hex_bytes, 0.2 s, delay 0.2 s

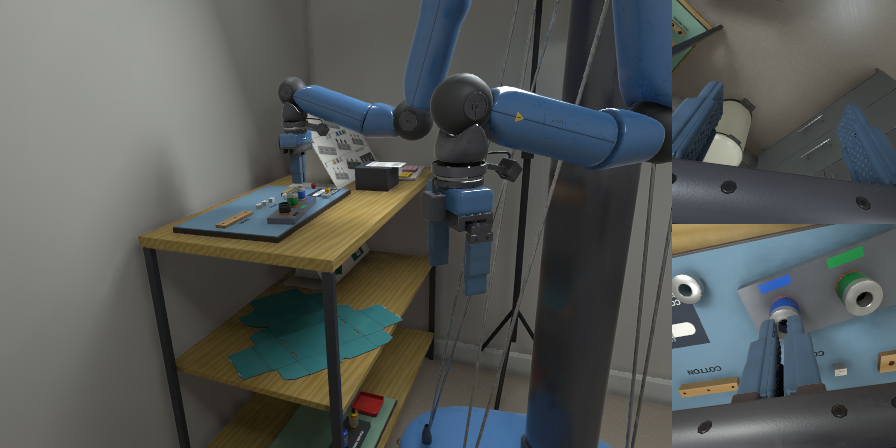R -111 248 1211, 0 100 0, -38 0 -93, 9. L 154 260 588, 0 100 0, 24 0 -97, 94. Base. Camera 1200, -1 30 95, 100 5 0

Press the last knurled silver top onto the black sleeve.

8A466A874800800800940800800800800800800000800800800
